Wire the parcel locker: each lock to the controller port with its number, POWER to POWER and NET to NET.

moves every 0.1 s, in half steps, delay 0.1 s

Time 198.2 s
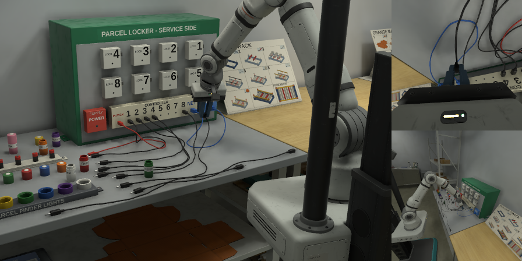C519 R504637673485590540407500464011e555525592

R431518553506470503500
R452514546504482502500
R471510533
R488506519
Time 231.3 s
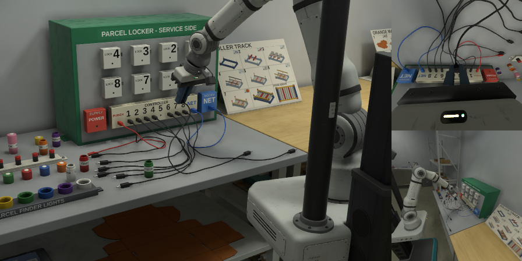C519 R488620647471589535423500437011e558515575

R468586601500514500500
R465576596501512502500
R465562584501508502500
R469544566502504499500
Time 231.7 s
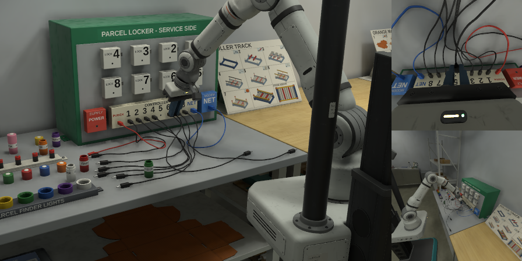C519 R481636667474589538417499445011e547529591

R474530547502502499500
R482518529
hold
hold
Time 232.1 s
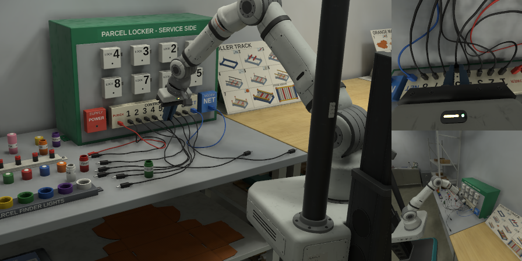C519 R476642676475589539416500446011e543535596

hold
R500500500
R499500505
R495498512
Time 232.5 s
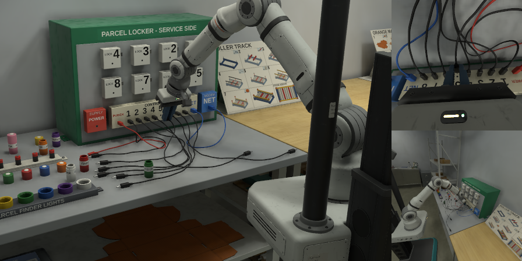C519 R476642676475589539416500446011e543536596

R493498516
R494498513
R493498511
R493498511
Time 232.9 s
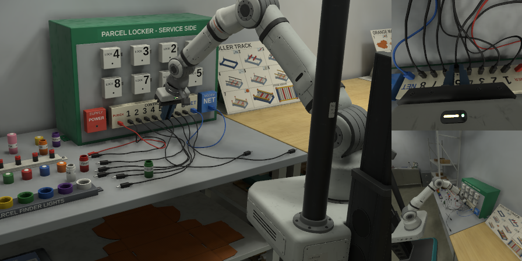C519 R475642678475589539416500446011e542537598

R494500510
R496500505501500502500
hold
hold
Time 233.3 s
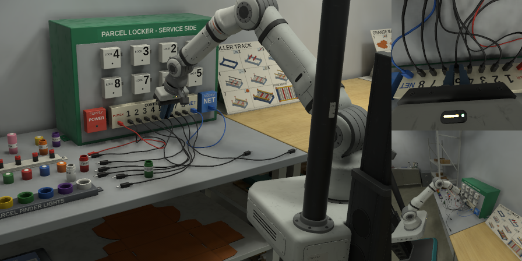C519 R474641680475589539416500446011e542538598

R495500507
R492500514
R488500519
R488500519
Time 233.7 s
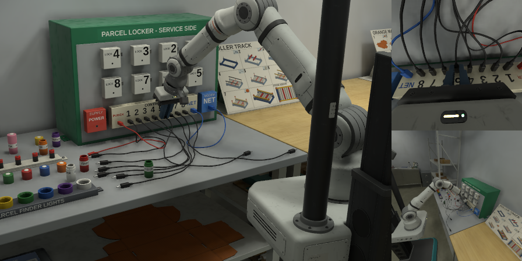C519 R474641681475589538416500446011e541540599

hold
R493500511
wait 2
R490500515
R488500516
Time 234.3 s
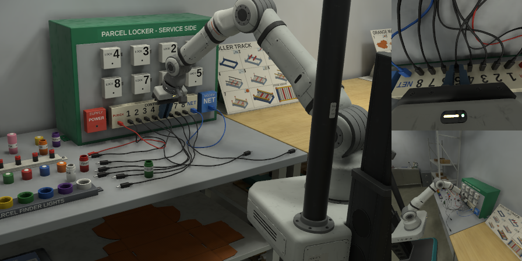C519 R473641682475589538416500446011e540540600

R493500508
R500500500
R501500497
hold
